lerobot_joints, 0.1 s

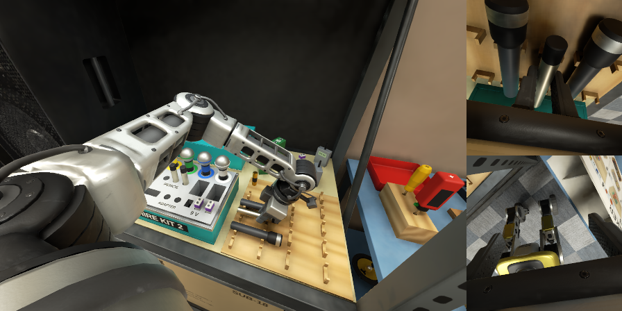R joints 117 48 -80 128 -56 102 -95, 281 -153 1166, 0 0 -100, 0 -100 0, 110. L joints 87 34 -115 94 -97 86 -5, 416 233 864, -15 36 -92, -92 -39 -1, 19. Torso joints 451. Base. Head 43 35. Camera 104 60 1341, 59 56 -58, 68 -73 0
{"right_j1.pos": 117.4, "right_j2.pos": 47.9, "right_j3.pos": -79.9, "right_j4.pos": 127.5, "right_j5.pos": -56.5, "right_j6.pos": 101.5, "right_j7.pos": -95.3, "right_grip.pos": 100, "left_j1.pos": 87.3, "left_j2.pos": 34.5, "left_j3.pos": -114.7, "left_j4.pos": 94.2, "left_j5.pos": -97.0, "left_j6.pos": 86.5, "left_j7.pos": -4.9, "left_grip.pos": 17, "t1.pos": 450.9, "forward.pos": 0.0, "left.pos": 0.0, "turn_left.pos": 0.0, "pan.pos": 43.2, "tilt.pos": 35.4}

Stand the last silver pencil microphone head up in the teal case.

{"right_j1.pos": 117.4, "right_j2.pos": 47.9, "right_j3.pos": -80.0, "right_j4.pos": 127.7, "right_j5.pos": -56.5, "right_j6.pos": 101.5, "right_j7.pos": -95.2, "right_grip.pos": 100, "left_j1.pos": 91.4, "left_j2.pos": 41.2, "left_j3.pos": -111.9, "left_j4.pos": 100.8, "left_j5.pos": -95.2, "left_j6.pos": 86.3, "left_j7.pos": -6.4, "left_grip.pos": 0, "t1.pos": 451.6, "forward.pos": 0.0, "left.pos": -0.1, "turn_left.pos": 0.0, "pan.pos": 43.2, "tilt.pos": 35.4}
